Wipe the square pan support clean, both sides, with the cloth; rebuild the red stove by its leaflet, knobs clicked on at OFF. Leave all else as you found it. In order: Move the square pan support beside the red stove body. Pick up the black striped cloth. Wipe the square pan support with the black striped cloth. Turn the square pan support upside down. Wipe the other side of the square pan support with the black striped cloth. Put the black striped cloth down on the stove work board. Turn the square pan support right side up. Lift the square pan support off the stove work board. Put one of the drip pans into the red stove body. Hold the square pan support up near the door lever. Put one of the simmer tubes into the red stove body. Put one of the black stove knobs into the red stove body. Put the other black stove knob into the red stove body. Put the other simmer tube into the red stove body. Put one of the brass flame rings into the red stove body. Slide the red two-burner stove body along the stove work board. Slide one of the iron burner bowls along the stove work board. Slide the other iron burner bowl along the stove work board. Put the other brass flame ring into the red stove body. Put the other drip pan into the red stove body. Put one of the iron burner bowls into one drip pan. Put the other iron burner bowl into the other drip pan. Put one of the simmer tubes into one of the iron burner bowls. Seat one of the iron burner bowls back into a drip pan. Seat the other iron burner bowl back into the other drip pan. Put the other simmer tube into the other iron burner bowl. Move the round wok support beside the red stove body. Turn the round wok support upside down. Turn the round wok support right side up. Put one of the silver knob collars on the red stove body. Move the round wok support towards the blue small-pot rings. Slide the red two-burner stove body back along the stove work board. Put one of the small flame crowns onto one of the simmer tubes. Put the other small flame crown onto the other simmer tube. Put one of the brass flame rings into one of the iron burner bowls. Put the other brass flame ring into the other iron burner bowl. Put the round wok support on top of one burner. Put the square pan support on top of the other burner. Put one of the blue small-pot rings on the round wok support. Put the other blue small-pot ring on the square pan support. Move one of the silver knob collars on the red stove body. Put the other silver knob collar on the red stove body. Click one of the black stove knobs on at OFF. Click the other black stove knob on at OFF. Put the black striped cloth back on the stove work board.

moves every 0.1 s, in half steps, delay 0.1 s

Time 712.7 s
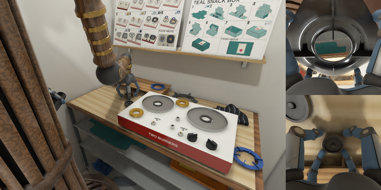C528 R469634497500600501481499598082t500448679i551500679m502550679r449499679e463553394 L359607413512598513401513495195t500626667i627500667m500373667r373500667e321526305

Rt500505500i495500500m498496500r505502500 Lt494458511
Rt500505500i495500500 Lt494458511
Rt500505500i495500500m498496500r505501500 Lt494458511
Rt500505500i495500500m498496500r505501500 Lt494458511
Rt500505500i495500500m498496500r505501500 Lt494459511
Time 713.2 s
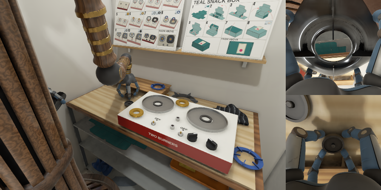C528 R470634498500600501481499598072t500454679i546500679m502545678r455499679e463553394 L359607413512598513401513495195t500626667i627500667m500373667r373500667e321526305

Rt500505500i495500500m498496501r501501500 Lt494459511
Rt500501500i495500500m498500501r499501500 Lt494458511
Rt500503499i496500499m499497499r504501499 Lt494458511
Rt500509496i488500495m500488495r513500495 Lt494458511
Rt500515494i481500492m500480492r522500492 Lt494458511
Rt500516494i478500491m499478491r523500491 Lt494458511
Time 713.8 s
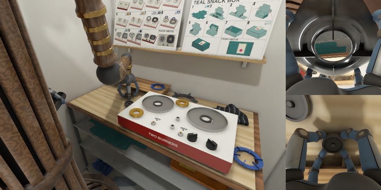C528 R470634498500600500481500598064t500458679i541500679m501542679r458499679e463553394 L359607413512598513401513495195t500626667i627500667m500373667r373500667e321526305

Ri479500491 Lt494458511
Lt494458511
Lt494459511
R500490500 Lt494459511
R500480500 Lt494458511
R499464498 Lt494458511
R501450497 Lt494458511
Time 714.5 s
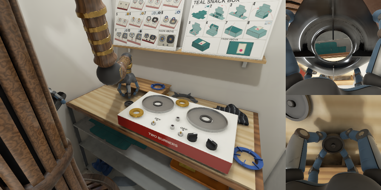C528 R470633498500600500481500598062t500460678i540500678m502541678r458499678e463553394 L359607413512598513401512495195t500626667i627500667m500373667r373500667e321526305

R501434497 Lt494458511
R501424497 Lt494458511
R504426494 Lt494458511
R512434487 Lt494458511
R527448473 Lt494458511
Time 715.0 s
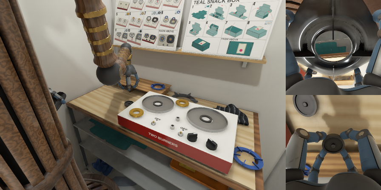C528 R470616498500600501481499598062t500460678i540500678m502541678r458499678e463553394 L359607413512598513401512495195t500626667i627500667m500373667r373500667e321526305

R543462458 Lt494458511
R560478442 Lt494459511
R575488432 Lt494459511
R579494426 Lt494458511
R581494425 Lt494458511
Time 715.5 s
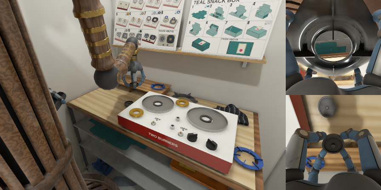C528 R484607486500600501481499598062t500460678i540500678m502541678r458500678e462555385 L359607413512598513401513495195t500626667i627500667m500373667r373500667e321526305

R579494426i479501491m498478490r522501491 Lt494458511
R579494426 Lt494458511
R580496423 Lt494458511
R581494425 Lt494458511
R581494425 Lt494459511
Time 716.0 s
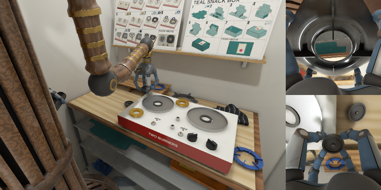C528 R506606465499600501481499598062t500460678i540500678m501541678r458500678e459557374 L359607413512598513401512495195t500626667i627500667m500373667r373500667e321526305

R581494425 Lt494459511
R578494424 Lt494458511
R579494426 Lt494458511
R581494425 Lt494458511
R581492425 Lt494458511
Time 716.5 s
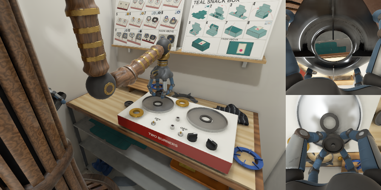C528 R528605445499600501481499598062t500460678i540500678m501541678r458500678e459557370 L359607413512598513401512495195t500626667i627500667m500373667r373500667e321526305

R579492426 Lt494458511
R579494426 Lt494458511
R579496426 Lt494458511
R579496426 Lt494458511
R579496426 Lt494458511
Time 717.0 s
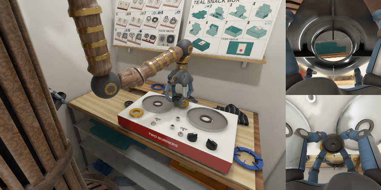C528 R550604425499600501481499598062t500460678i540500678m501541678r458500678e464556371 L359606413512598513401512495195t500626667i627500667m500373667r373500667e321526305

R579496426 Lt494459511
R577496427 Lt494459511
R575498430 Lt494458511
R564500440 Lt494458511
R550502452 Lt494458511
